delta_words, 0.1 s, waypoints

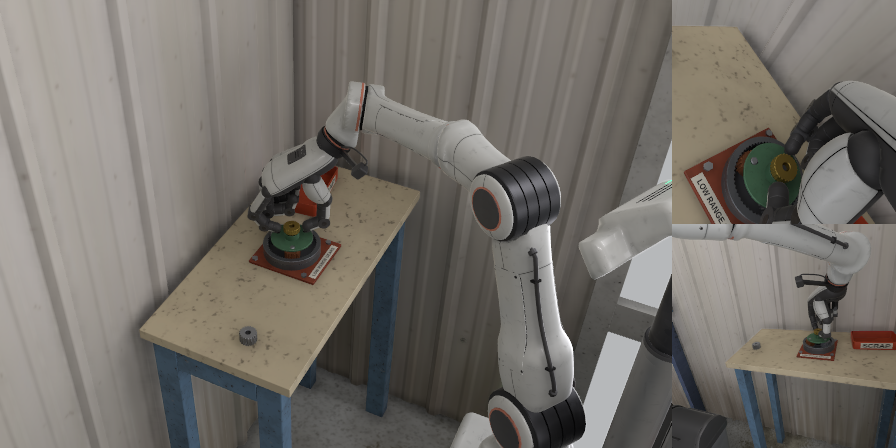R -61 1078 1247, 2 100 -2, -100 2 -6, 22, tips 24 36 155, 24 97 156, 9 62 102, -14 57 89, -31 57 80. Camera 1880, 1 65 76, 100 -2 0

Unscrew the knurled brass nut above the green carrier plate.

R right 1 up 1 tipaway 1 cw 24 open 1t500500501i500501500m500500502r500500504l501500501
